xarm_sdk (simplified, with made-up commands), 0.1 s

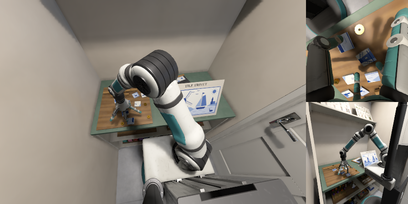R 412 338 64, -12 -2 -99, 98 17 -12, 114, tips 0 -65 147, 111 -36 131, 38 53 147, -38 52 147, -110 -36 132. Base. Head -8 56. Camera 11 180 778, 55 -8 -83, -13 -99 0
arm.set_servo_cartesian([411.6, 338.2, 64.2, -173.1, 0.0, 99.6])
arm.set_gripper_position(614)
arm.move_thumb(0.0, -65.1, 147.1)
arm.move_index(111.3, -36.1, 130.7)
arm.move_middle(38.3, 52.8, 146.9)
arm.move_ring(-38.2, 52.4, 146.8)
arm.move_little(-110.3, -35.7, 131.6)
base.move(0.0, 0.0, 0.0)
head.move(-7.7, 56.0)

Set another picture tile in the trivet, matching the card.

arm.set_servo_cartesian([397.2, 347.3, 55.2, -172.9, -0.2, 99.6])
arm.set_gripper_position(612)
arm.move_thumb(0.0, -64.9, 147.2)
arm.move_index(112.6, -36.5, 129.4)
arm.move_middle(38.4, 53.1, 146.9)
arm.move_ring(-38.5, 52.6, 146.8)
arm.move_little(-113.7, -36.7, 128.1)
base.move(0.0, -0.1, 0.0)
head.move(-7.8, 56.0)
